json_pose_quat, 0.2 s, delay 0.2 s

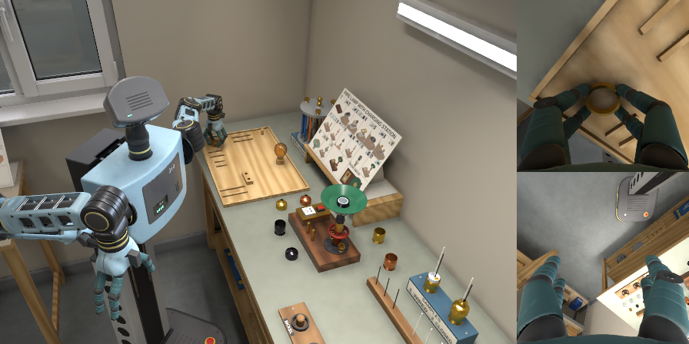R 269 -388 424, 0 0 -100, 0 100 0, 112, tips 19 -66 131, 19 66 131, -19 66 131, -19 -66 131. L -110 754 24, 0 0 -100, 100 -8 0, 34, tips 19 25 130, 19 -25 131, -19 -25 131, -19 25 131. Base. Camera 754 -841 1175, -30 75 -59, 93 37 0
{"right": {"position": [0.269, -0.388, 0.424], "rotation": [0.000, 0.000, -1.000, 0.000], "gripper": 0.112, "thumb": [0.019, -0.066, 0.131], "index": [0.019, 0.066, 0.131], "middle": [-0.019, 0.066, 0.131], "ring": [-0.019, -0.066, 0.131]}, "left": {"position": [-0.110, 0.754, 0.024], "rotation": [0.000, -0.736, -0.677, 0.000], "gripper": 0.034, "thumb": [0.019, 0.025, 0.130], "index": [0.019, -0.025, 0.131], "middle": [-0.019, -0.025, 0.131], "ring": [-0.019, 0.025, 0.131]}, "base": [0.000, 0.000, 0.000]}

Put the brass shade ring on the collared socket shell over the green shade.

{"right": {"rotation": [0.001, 0.000, -1.000, -0.001]}, "left": {"position": [-0.100, 0.748, 0.055], "rotation": [0.000, -0.721, -0.693, 0.000], "gripper": 0.018, "thumb": [0.018, 0.017, 0.128], "index": [0.019, -0.013, 0.128], "middle": [-0.019, -0.013, 0.128], "ring": [-0.019, 0.013, 0.128]}}
